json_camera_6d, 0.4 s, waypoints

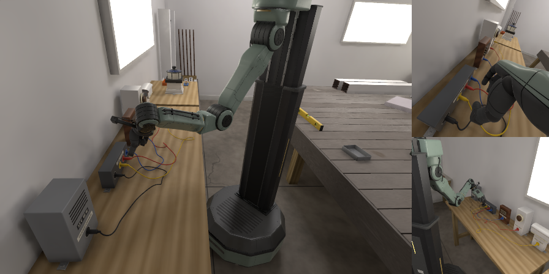R -310 52 906, -38 82 42, -10 -49 87, 34, tips 21 20 134, 21 93 135, 8 53 89, -13 48 79. Base. Camera 627, 4 -87 -49
{"arm": {"position": [-0.310, 0.052, 0.906], "rotation": [-0.919, -0.289, -0.266, -0.097, -0.490, 0.866], "gripper": 0.034, "thumb": [0.021, 0.020, 0.134], "index": [0.021, 0.093, 0.135], "middle": [0.008, 0.053, 0.089], "ring": [-0.013, 0.048, 0.079]}, "base": [0.000, 0.000, 0.000]}

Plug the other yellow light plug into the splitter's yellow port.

{"arm": {"position": [-0.299, 0.045, 0.902], "rotation": [-0.909, -0.253, -0.330, -0.174, -0.488, 0.856], "gripper": 0.034, "thumb": [0.021, 0.020, 0.134], "index": [0.021, 0.092, 0.135], "middle": [0.008, 0.053, 0.089], "ring": [-0.013, 0.048, 0.079]}, "base": [0.000, 0.000, 0.000]}
